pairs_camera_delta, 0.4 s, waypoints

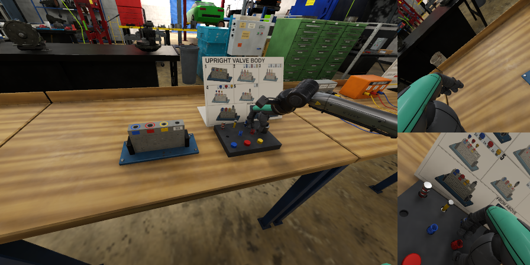R 227 -16 563, -4 77 63, -23 -62 75, 26, tips 15 27 124, 23 67 126, 7 67 125, -10 40 66, -21 39 60. L -397 -83 204, -5 77 63, 25 62 -74, 96, tips 15 12 123, 21 -106 124, 4 -106 125, -13 -107 122, -28 -104 102. Base. Head -15 28. Camera 385, 5 -77 -63

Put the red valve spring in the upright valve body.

R: position x=+0 y=+6 z=+5 rotation rx=+0.1 ry=-0.1 rz=-0.4 grip=-3 thumb thumb_x=+0 thumb_y=+3 thumb_z=+0 index index_x=+0 index_y=-3 index_z=+0 middle middle_x=+0 middle_y=-2 middle_z=+0 ring ring_x=+0 ring_y=+0 ring_z=+0 little little_x=+0 little_y=+0 little_z=+0 | L: position x=+0 y=+0 z=+0 | base forward=+0 left=+1 turn_left=+0.0
